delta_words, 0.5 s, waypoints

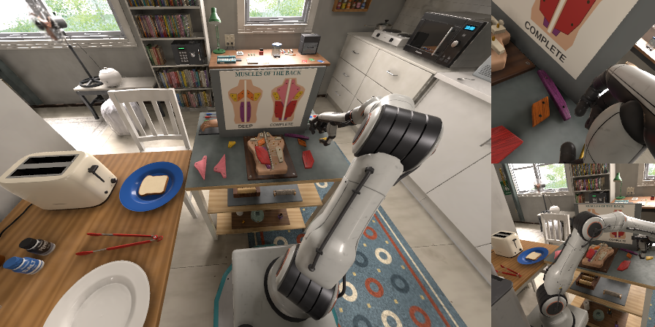R 379 568 681, -12 99 6, -39 -10 91, 29, tips 24 31 155, 23 102 157, 9 62 105, -14 57 94, -30 56 84. Base. Camera 1392, 0 75 66, 100 0 0

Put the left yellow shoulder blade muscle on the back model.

R right 55 down 28 away 22 tipaway 2 cw 13 tipleft 4 open 1i500500500m500501499l500500500
